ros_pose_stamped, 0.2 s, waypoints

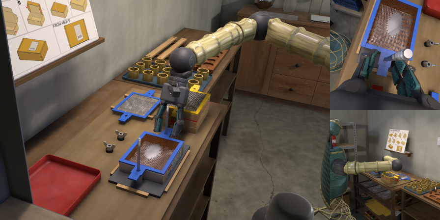R 675 26 73, 0 45 -89, 100 1 0, 50. Base. Camera 357 951 675, 30 -83 -48, -93 -37 6
pose: {position: {x: 0.6752, y: 0.0259, z: 0.0731}, orientation: {x: -0.685, y: -0.690, z: -0.164, w: 0.166}}
gripper: {position: 0.0496}
base: {forward: 0.0000, left: 0.0000, turn_left: 0.000}

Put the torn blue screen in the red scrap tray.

pose: {position: {x: 0.6747, y: 0.0260, z: 0.0729}, orientation: {x: -0.685, y: -0.690, z: -0.164, w: 0.166}}
gripper: {position: 0.0111}
